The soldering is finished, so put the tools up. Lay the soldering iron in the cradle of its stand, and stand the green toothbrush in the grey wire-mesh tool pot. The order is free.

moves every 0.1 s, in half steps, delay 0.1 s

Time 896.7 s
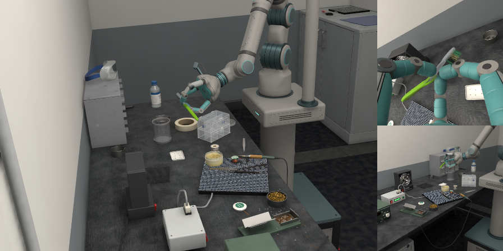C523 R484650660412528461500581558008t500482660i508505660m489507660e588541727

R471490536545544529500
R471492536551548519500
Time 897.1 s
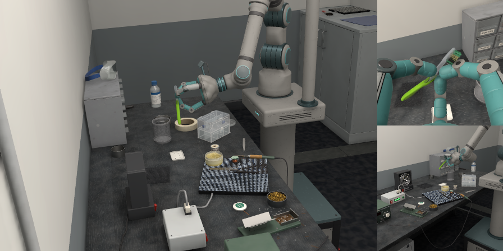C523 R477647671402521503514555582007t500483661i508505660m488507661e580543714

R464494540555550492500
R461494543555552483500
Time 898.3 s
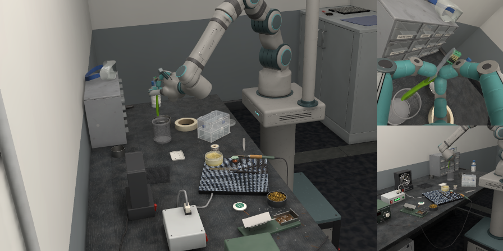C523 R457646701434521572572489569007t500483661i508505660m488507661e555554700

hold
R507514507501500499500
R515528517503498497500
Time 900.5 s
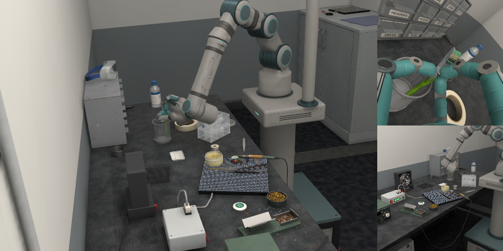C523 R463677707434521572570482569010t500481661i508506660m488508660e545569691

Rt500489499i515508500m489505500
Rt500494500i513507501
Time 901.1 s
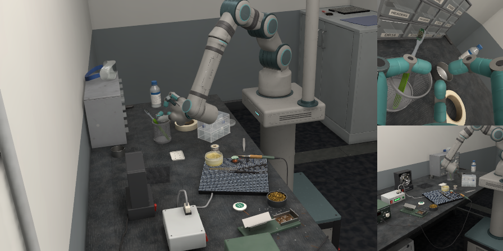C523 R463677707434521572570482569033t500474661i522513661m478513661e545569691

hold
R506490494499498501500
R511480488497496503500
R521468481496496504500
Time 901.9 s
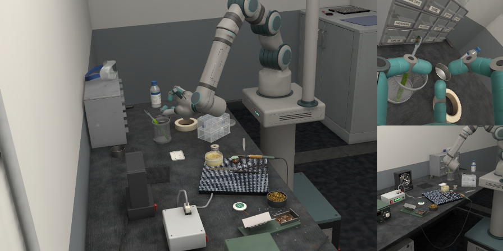C523 R471665700427521566565490575033t500474661i522513661m478513661e558557695

R552460475471458519500
R546470480462454522500
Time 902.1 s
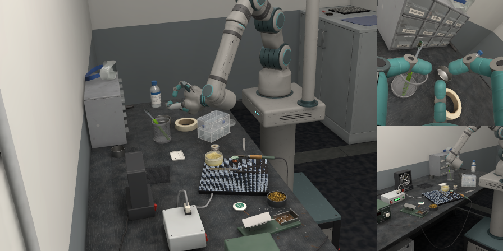C523 R475661697421521557558497581033t500474661i522513661m478513661e563554697

R539478485457452519500
R534482488452450512500
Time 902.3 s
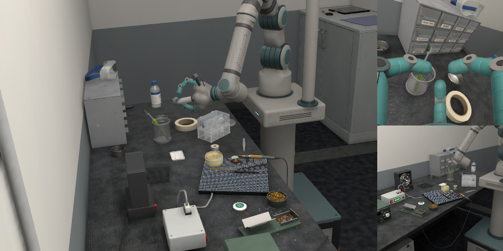C523 R481657694408521534538518591033t500474661i522513661m478513661e576546709

R532484489451450508500
R527488492458458504500e550480572
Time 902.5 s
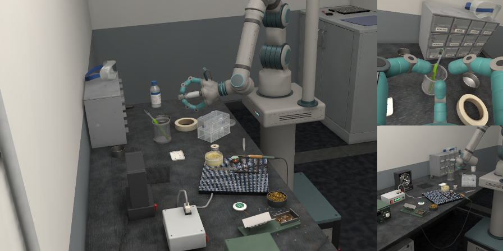C523 R484655692403522512519536591033t500474661i522513661m478513661e583543719

R520494494470470496500e535484556
R514494494479478491500e534486552
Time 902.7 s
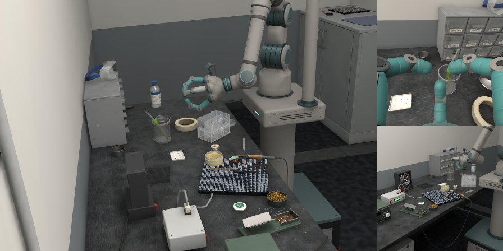C523 R487654690403522495506549587033t500474661i522513661m478513661e587541725

R513494495481482491500e537492554
R513494495481482491500e541500558
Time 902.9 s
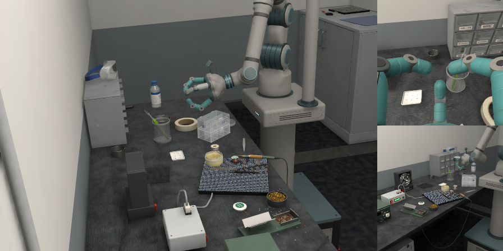C523 R489654689404525486502555583033t500474661i522513661m478513661e591540731

R513494495483482489500e551508565
R513494495487484488500e561516572
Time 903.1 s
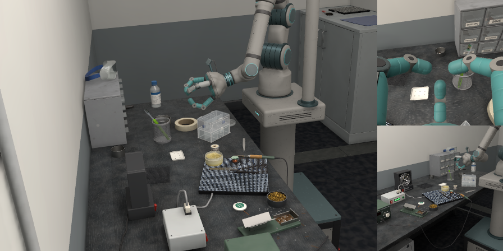C523 R490653688406527477498561579033t500474661i522513661m478513661e596541738

R513496495488486486500e567522572
R513496493490486485500e568526565
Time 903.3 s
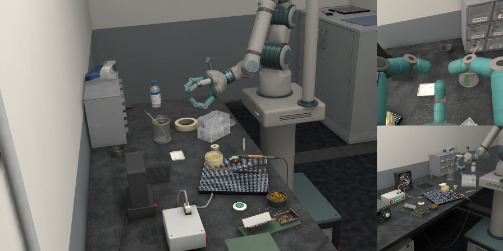C523 R492653688409530471497565576033t500474661i522513661m478513661e603543746

R513496493491484483500e566530558
R514494494491484483500e565532548
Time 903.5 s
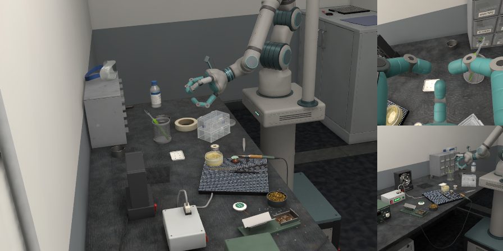C523 R493653686413534465497568573033t500474661i522513661m478513661e610547752

R513496495490486485500e560532538
R515496493492488482500e553528531
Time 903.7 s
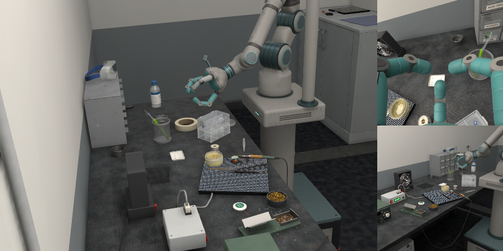C523 R495652686416537460496570571033t500474661i522513661m478513661e613548754

R520496491498488479500e544518523
R522496488502488477500e536510518
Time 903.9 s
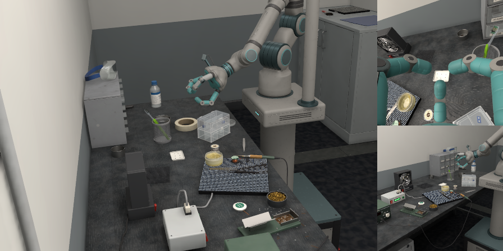C523 R497652685422542454498573569033t500474661i522513661m478513661e621552759

R521496487504488479500
R522494485504488479500
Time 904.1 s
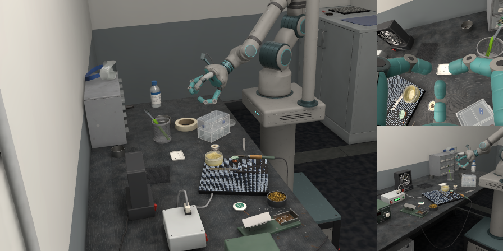C523 R500652683428549451501572570033t500474661i522513661m478513661e624553760

R522496488502488477500
R522498488505490480500
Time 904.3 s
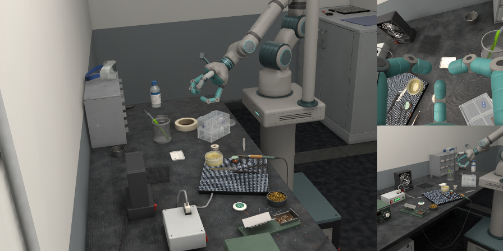C523 R502652682434555449504571571033t500474661i522513661m478513661e627556762

R521500487508492483500e492484509
R521502484510494484500e489486514
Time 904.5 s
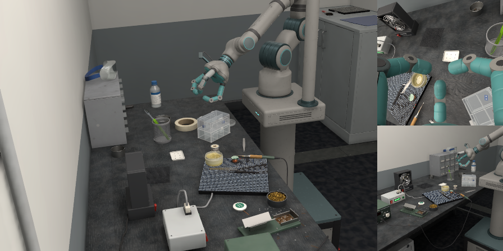C523 R505652681440561448506569572033t500474661i522513661m478513661e627554762

R519500485510496487500e493502521
R521500487511496488500
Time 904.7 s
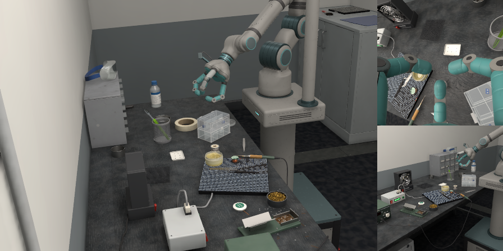C523 R507652679445566449509566575033t500474661i522513661m478513661e626555764

R521500487510496487500
R521500487510494487500
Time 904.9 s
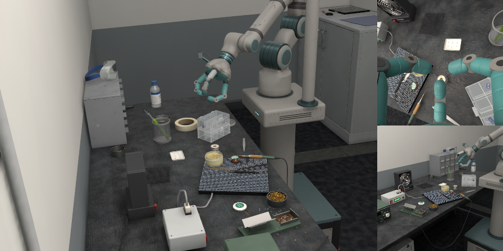C523 R510653678448570451510562578033t500474661i522513661m478513661e625554765

R521502487510494487500
R528504480514492483500
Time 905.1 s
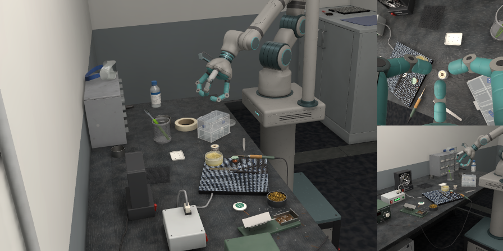C523 R512653677453574453512558580033t500474661i522513661m478513661e624553765

R553512465526488467500
R575518450536482457500
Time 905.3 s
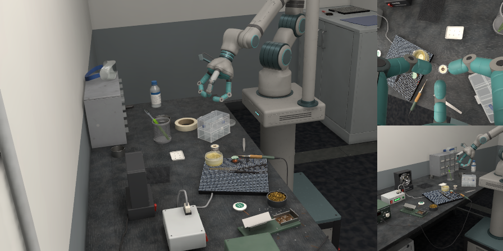C523 R514654675458578455513554583033t500474661i522513661m478513661e622552765

R585528446539482457500
R585534446534482461500
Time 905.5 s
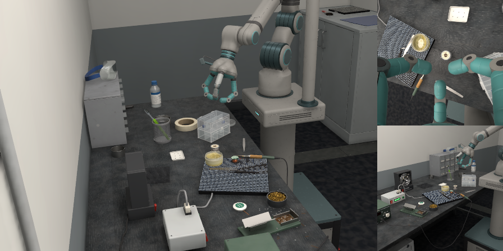C523 R523656670473589464515541590033t500474661i522513661m478513661e614548761

R582542448532484467500
R581548450526488472500
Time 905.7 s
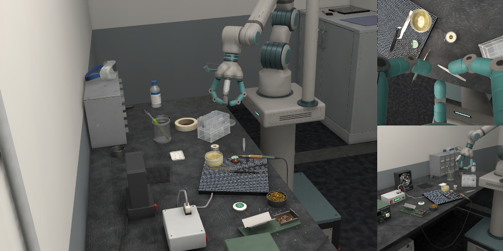C523 R535661664491597479513523597033t500474661i522513661m478513661e601543749

R581554450522490480500
R579558451517492485500
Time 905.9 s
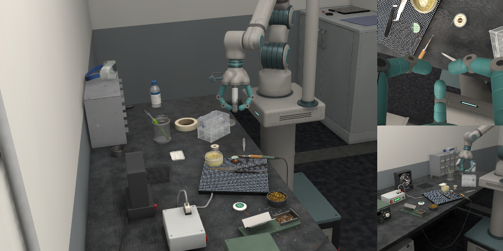C523 R542665660498599486511514598033t500474661i522513661m478513661e598542745

R578564456512494490500
R573566459510496493500
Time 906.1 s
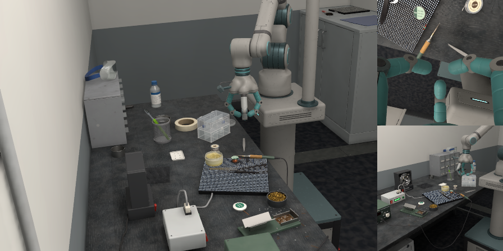C523 R553673654504600495508505600033t500474661i522513661m478513661e593542732

R567568462506496494500
R561566465
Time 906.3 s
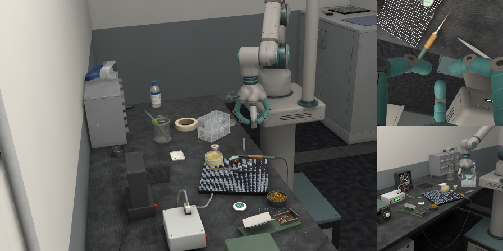C523 R560680650506600499507500600033t500474661i522513661m478513661e591543724

R550560473499500499500
R538550478499500499500
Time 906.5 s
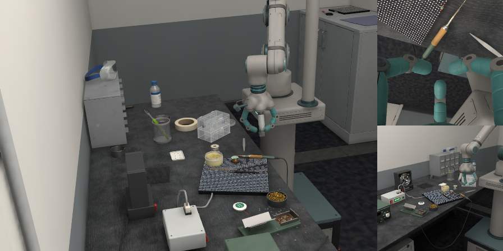C523 R567687646506600500506499600033t500474661i522513661m478513661e591545718

R526538484
R517524491e501500473
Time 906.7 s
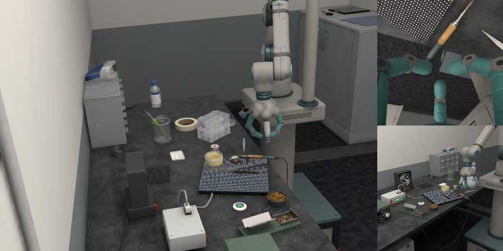C523 R571692644506600501506499600033t500474661i522513661m478513661e591546714

R508512497
hold
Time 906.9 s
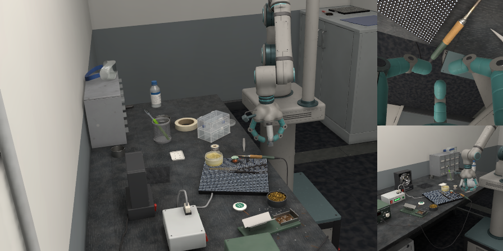C523 R572694644507600500506499600033t500474661i522513661m478513661e591546712

hold
hold
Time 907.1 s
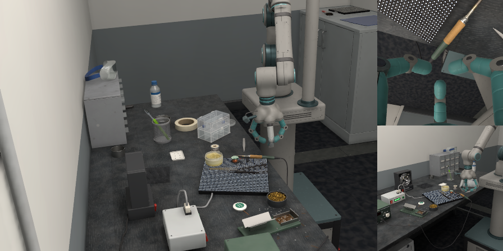C523 R572694643507600500506500600033t500474661i522513661m478513661e591546712

R500516500
R500534497
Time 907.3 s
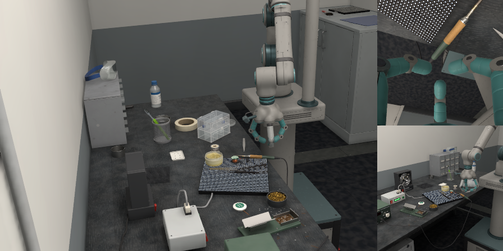C523 R572696643507600500506500600033t500474661i522513661m478513661e591546711

R501544499500502500500
R501546499
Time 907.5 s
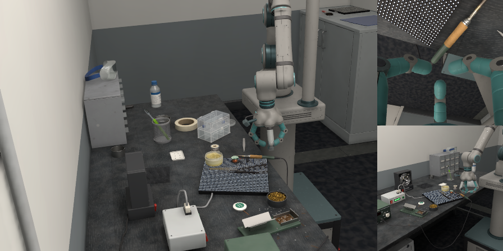C523 R572701643507600500506500600033t500474661i522513661m478513661e591548707

R503544500
R503536500
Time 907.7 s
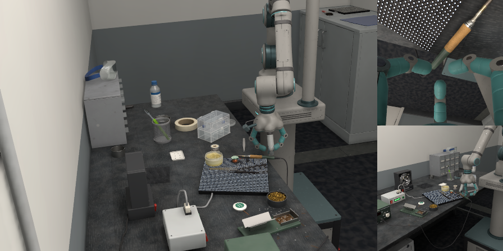C523 R572706643507600500507500600033t500474661i522513661m478513661e590550703

R501530501
R500524500
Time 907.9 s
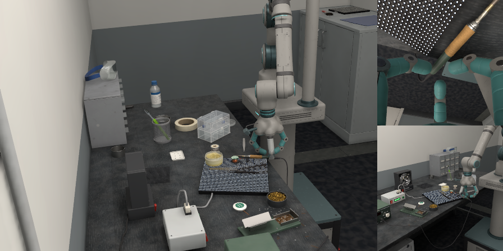C523 R573709643507600500507500600033t500474661i522513661m478513661e590551700

R500516500
R500510500
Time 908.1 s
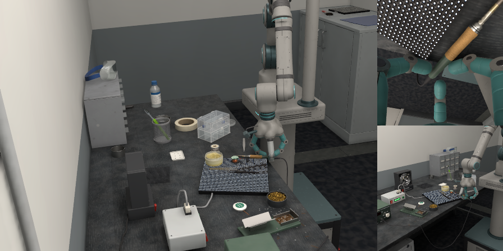C523 R573711643507600500507500600033t500474661i522513660m478513661e590552699

hold
Ri501500502
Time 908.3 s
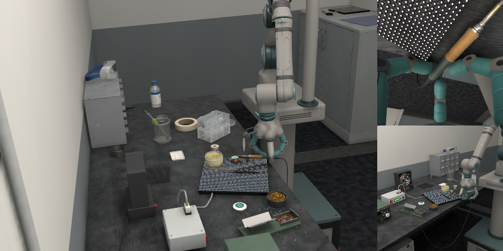C523 R573711643507600500507500600032t500474661i522513659m478513661e590552699

R501504501
hold
Rt500505500i498498502m505497499
hold
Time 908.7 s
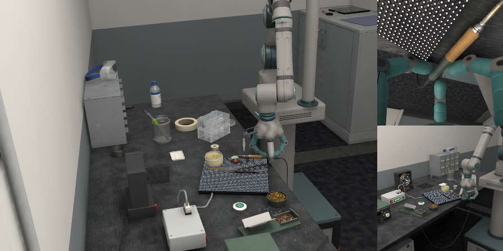C523 R573711643507600500507500600031t500475661i521513659m478513661e590552699

Rt500505500i497498502m505497500
Rt500504500i497498501m504497500
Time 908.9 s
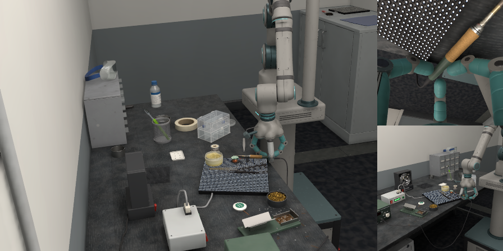C523 R573711643507600499507500600024t500478661i519511659m482511661e590552699

Rt500499500m504498500
R501504501i497498501m504497500
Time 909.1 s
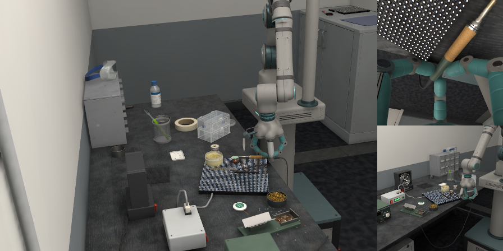C523 R573711643507600499507500600020t500480661i517510659m484509661e590552699

Rm500500499
Ri498498502m499501500
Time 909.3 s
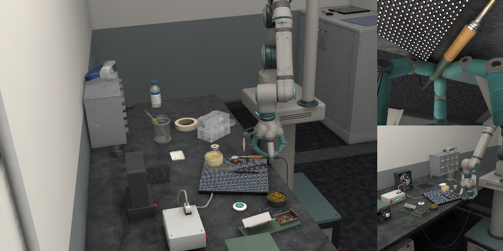C523 R573711643507600499507500600019t500478661i516509659m486508661e590552699

Ri498498502
Ri498498502
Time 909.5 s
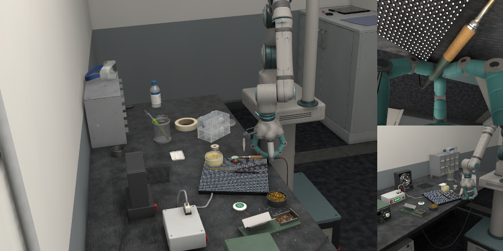C523 R573711643507600499507500600019t500477661i514509659m485509661e590552699

Ri497498501
Ri497498501
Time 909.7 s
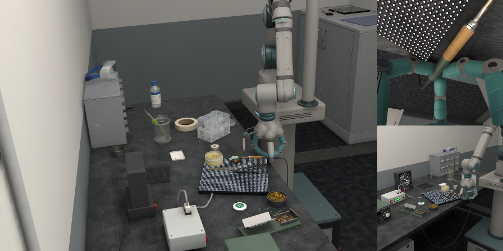C523 R573711643507600499507500600018t500477661i512508660m484509661e590552699

Ri497498501
Ri497498501
Ri497498501
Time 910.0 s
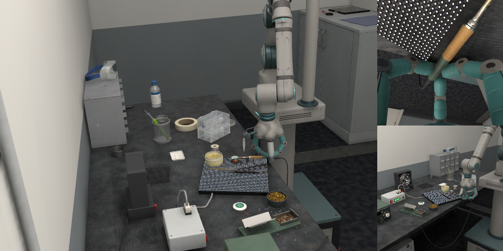C523 R573711643507600499507500600017t500477661i511507660m484509661e590552699

Ri497497501
Ri500499501
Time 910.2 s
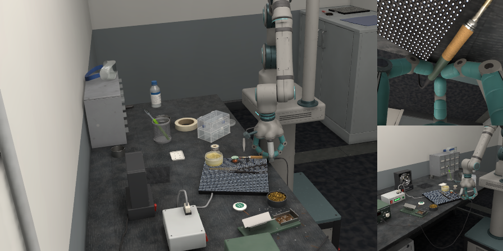C523 R573711643507600499507500600016t500477661i509507661m484509661e590552699

Rt500503498i500498498m502498498
Rt500505497i498497496m505497496
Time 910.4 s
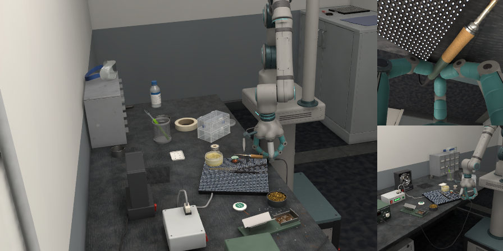C523 R573711643507600499507500600015t500477661i508506660m484509661e590552699

Rt500506496i495496495m506496495
Rt500505498i496496497m504498498
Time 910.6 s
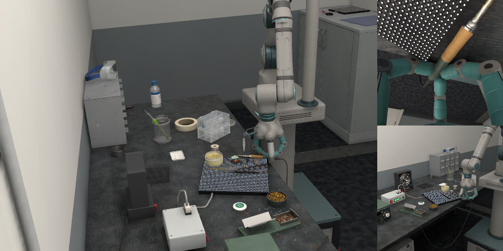C523 R573712643507600499507500600012t500478660i508507659m488507658e590552698

hold
hold
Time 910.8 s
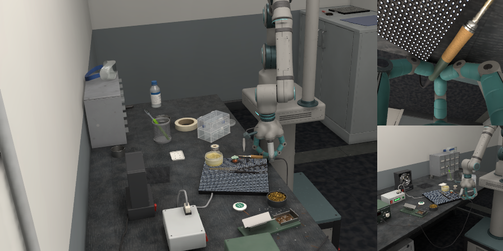C523 R573712643507600499507500600011t500478660i507507659m489507658e590552698

hold
hold
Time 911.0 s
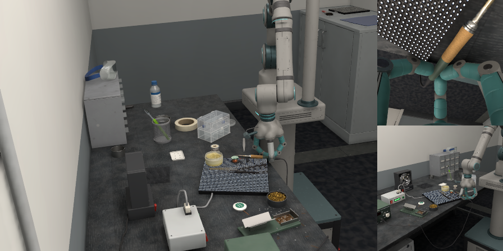C523 R573712643507600499507500600011t500478661i507507659m489507658e590552698

hold
hold
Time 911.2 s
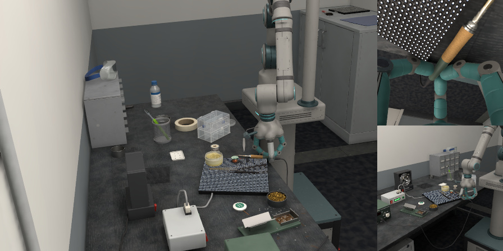C523 R573712643507600499507500600011t500478661i507507659m489507658e590552698

hold
hold
R500490500
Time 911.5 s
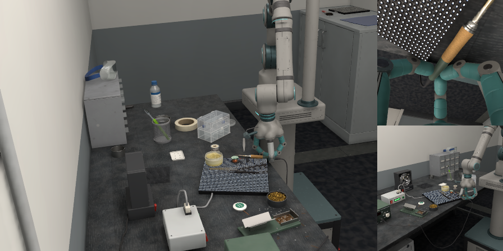C523 R573712643507600499507500600011t500478661i507507659m489507658e590552698

R499476499
R494458492t500505497i497496497m502498499
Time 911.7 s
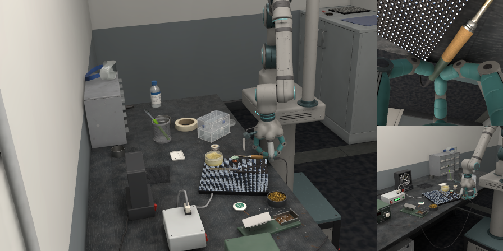C523 R573710643507600500507500600010t500478661i507506659m489507658e590551700

R490442485
R487430471t500506497i496495497m503497498
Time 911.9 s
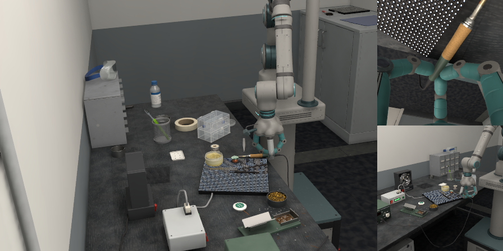C523 R572705642507600499507500600010t500479661i507507659m489507658e590549704

R483424457
R482424438
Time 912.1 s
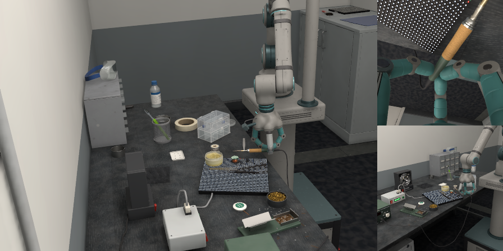C523 R571699640507600499507500600010t500479661i507507659m489507658e590548706

R481430427500496500500
R482440417499476501500
